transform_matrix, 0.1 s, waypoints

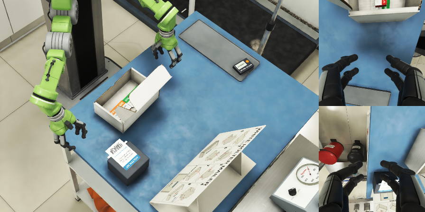R 468 -517 110, 33 12 -94, -9 99 10, 40, tips 18 -28 146, 18 28 147, -18 28 147, -18 -28 147. L 460 17 110, 12 -1 -99, -99 -2 -12, 65, tips 19 41 147, 18 -41 146, -18 -41 146, -18 40 147. Base. Camera 1141 -946 1581, -31 44 -84, 75 66 7
right matrix: -0.940 -0.088 0.331 0.468 -0.050 0.991 0.121 -0.517 -0.339 0.097 -0.936 0.110; gripper: 0.040; thumb: 0.018 -0.028 0.146; index: 0.018 0.028 0.147; middle: -0.018 0.028 0.147; ring: -0.018 -0.028 0.147
left matrix: 0.017 -0.993 0.117 0.460 -1.000 -0.018 -0.008 0.017 0.010 -0.117 -0.993 0.110; gripper: 0.065; thumb: 0.019 0.041 0.147; index: 0.018 -0.041 0.146; middle: -0.018 -0.041 0.146; ring: -0.018 0.040 0.147
base: 0.000 0.000 0.000

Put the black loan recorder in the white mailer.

right matrix: -0.942 -0.080 0.325 0.469 -0.042 0.992 0.123 -0.518 -0.332 0.102 -0.938 0.110; index: 0.018 0.028 0.146
left matrix: 0.053 -0.993 0.103 0.487 -0.999 -0.053 0.005 0.047 0.001 -0.103 -0.995 0.110; index: 0.018 -0.041 0.147; middle: -0.018 -0.040 0.146; ring: -0.018 0.041 0.147
